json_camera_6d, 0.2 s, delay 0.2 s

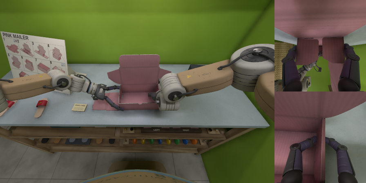R 115 11 640, 0 -12 99, 100 -6 -1, 10, tips 0 -15 144, 0 11 143. L -86 36 614, 84 32 44, -5 -77 64, 126, tips 0 73 146, 0 -71 147. Base. Head 0 50. Camera 527, 0 -64 -77
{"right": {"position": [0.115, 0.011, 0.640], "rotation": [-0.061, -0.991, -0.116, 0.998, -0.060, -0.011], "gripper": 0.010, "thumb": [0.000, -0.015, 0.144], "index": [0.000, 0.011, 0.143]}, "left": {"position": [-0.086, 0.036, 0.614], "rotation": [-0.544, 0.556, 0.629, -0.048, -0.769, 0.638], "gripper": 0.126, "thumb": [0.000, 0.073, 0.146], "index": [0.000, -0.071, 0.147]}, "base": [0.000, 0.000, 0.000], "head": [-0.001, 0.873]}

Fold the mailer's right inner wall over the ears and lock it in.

{"right": {"position": [0.112, 0.019, 0.649], "rotation": [-0.052, -0.989, -0.137, 0.999, -0.051, -0.010], "gripper": 0.000, "thumb": [0.000, -0.004, 0.140], "index": [0.000, -0.005, 0.137]}, "left": {"position": [-0.085, 0.037, 0.613], "rotation": [-0.543, 0.557, 0.628, -0.048, -0.768, 0.639], "gripper": 0.113, "thumb": [0.000, 0.071, 0.146], "index": [0.000, -0.068, 0.148]}, "base": [0.000, 0.000, 0.000], "head": [-0.001, 0.873]}
